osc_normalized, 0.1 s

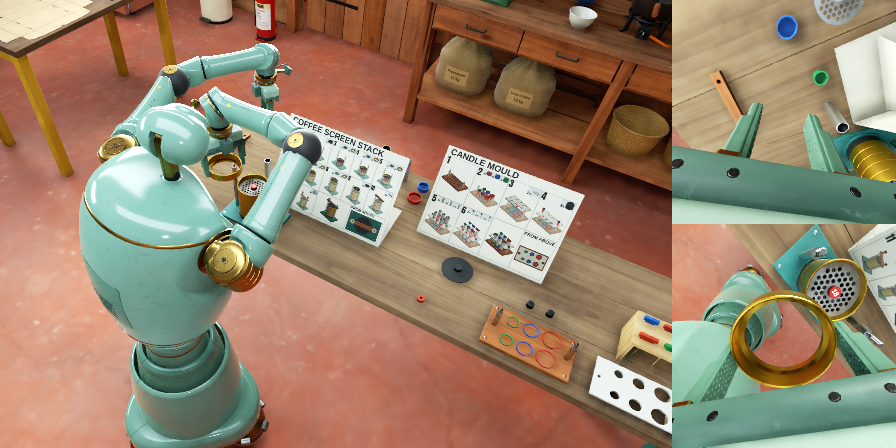R 317 114 265, 1 -1 -100, 98 -19 1, 99. L 630 302 207, 1 1 -100, -33 -94 -1, 46. Base. Camera -310 -877 1290, 51 44 -74, 71 -70 7

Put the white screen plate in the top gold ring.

[0.000, 0.000, 0.000, 0.000, 0.000, 0.000, -0.62, 0.000, 0.000, 0.000, 0.000, 0.000, 0.000, 0.17, 0.051, 0.096, -0.075]
